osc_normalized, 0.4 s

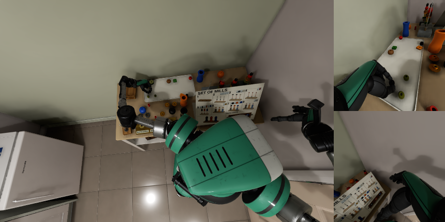R 328 -108 439, 16 52 -84, 87 -47 -13, 96, tips 15 -12 123, 21 106 124, 4 106 125, -13 107 122, -28 104 102. L 223 642 34, -3 -46 -89, -100 6 1, 6, tips 15 -31 125, 15 -60 126, 7 -44 71, -10 -41 63, -21 -39 57. Base. Camera -104 110 1070, 24 28 -93, 59 -80 -9

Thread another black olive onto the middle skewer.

[0.000, 0.000, 0.000, 0.000, 0.000, 0.000, -1.00, 0.000, 0.000, 0.000, 0.000, 0.000, 0.000, 0.000, 0.000, 0.000, 0.000, 0.000, 0.000, 0.000, 0.000, 0.000, 0.249, -0.299, 0.278, -0.066, -0.075, -0.148, 1.00, 0.000, 0.000, 0.000, 0.000, 0.000, 0.000, 0.000, 0.000, -0.008, 0.000, -0.006, -0.011, -0.003, -0.006, -0.010, 0.000, 0.000, 0.000]
